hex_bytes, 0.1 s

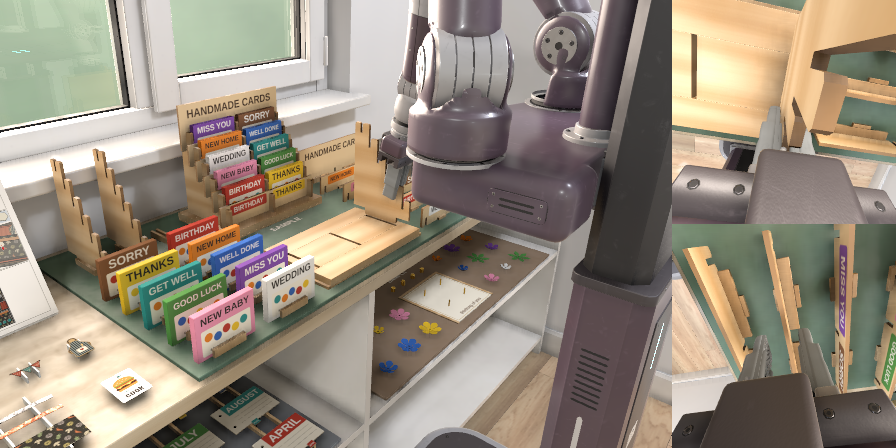R 195 436 1244, 3 100 3, -76 0 65, 30. L 120 428 1106, -16 98 13, 65 0 76, 10. Base. Camera 1289, 0 42 91, 100 -1 0

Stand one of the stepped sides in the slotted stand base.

800800800800800800ADB7FA80481A800800800FFF800800800
